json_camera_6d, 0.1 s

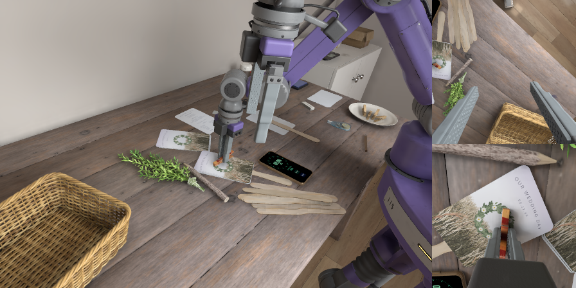R 22 40 934, -11 82 57, -69 -47 55, 10. L 65 -40 494, -11 82 56, 5 57 -82, 80. Camera 576, 10 -82 -56
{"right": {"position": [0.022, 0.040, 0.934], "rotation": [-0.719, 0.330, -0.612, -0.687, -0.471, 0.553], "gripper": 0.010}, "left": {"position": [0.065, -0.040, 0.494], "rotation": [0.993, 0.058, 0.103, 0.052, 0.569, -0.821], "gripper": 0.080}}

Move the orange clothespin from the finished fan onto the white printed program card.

{"right": {"position": [0.025, 0.015, 0.920], "rotation": [-0.719, 0.330, -0.611, -0.687, -0.472, 0.553], "gripper": 0.000}, "left": {"position": [0.068, -0.038, 0.510], "rotation": [0.990, 0.141, -0.019, -0.095, 0.555, -0.827], "gripper": 0.075}}
